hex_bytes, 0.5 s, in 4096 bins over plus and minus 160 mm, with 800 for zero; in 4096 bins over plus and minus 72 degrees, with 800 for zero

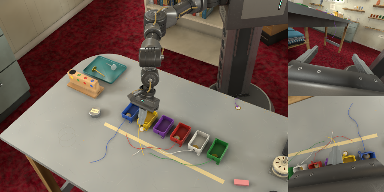R -104 1091 863, -24 90 -37, -83 0 56, 0. L 674 1318 1088, -99 13 7, 7 3 100, 110. Camera 2062, -6 73 68, 100 8 0

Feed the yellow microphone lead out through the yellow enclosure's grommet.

8237F182780C7837FAFFF800800801800800800000
